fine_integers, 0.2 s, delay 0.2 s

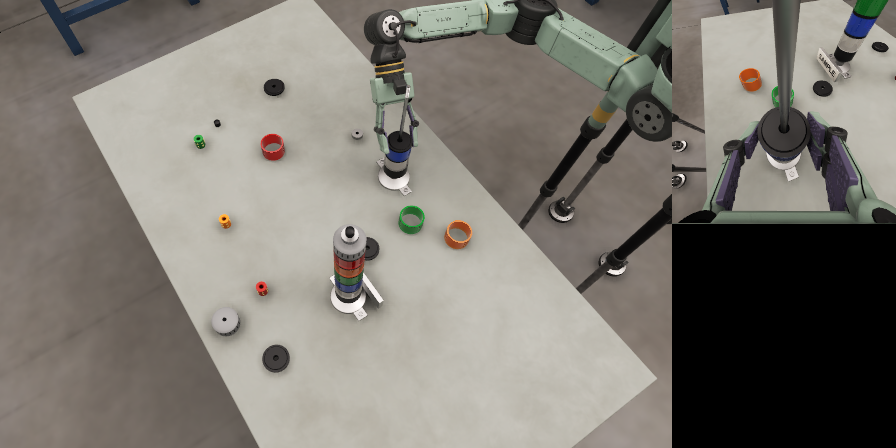R 642 -305 144, 25 66 -71, 94 -35 0, 57. Base. Camera 1137 211 1117, -24 -38 -89, -84 55 -1
64201,-30515,14427,-20953,-14622,-8720,5718,0,0,0

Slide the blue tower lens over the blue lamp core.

64201,-30513,14430,-20965,-14647,-8711,7634,5,-10,-1
